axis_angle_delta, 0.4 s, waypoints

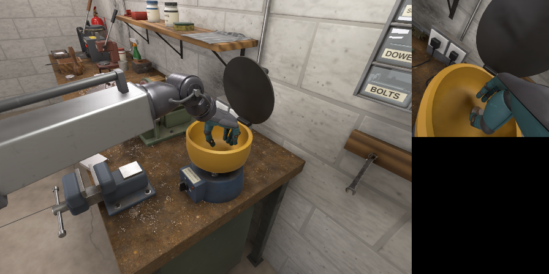R 687 -516 180, 6 -2 -100, 63 -78 5, 33, tips 15 23 122, 21 71 123, 4 71 123, -12 72 120, -28 74 108. Camera 176 -551 546, 81 12 -57, 17 -99 2

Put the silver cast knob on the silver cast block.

position: -1.1 -1.5 -0.3; rotation: -0.15 0.06 0.99 27.1; gripper: 3.3; thumb: 0.0 0.0 0.0; index: 0.0 0.0 0.0; middle: 0.0 0.1 0.0; ring: 0.0 0.0 0.0; little: 0.0 0.0 0.0
